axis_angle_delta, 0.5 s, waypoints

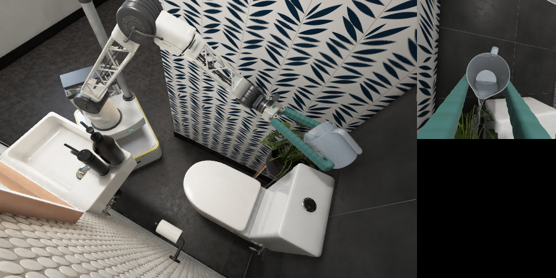R 1043 781 530, 95 29 7, 29 -95 -4, 114. Camera 1047 177 1170, -38 28 -88, 50 87 6

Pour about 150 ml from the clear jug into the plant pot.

position: -0.1 0.0 1.0; rotation: 0.15 -0.99 0.02 1.7; gripper: 10.6
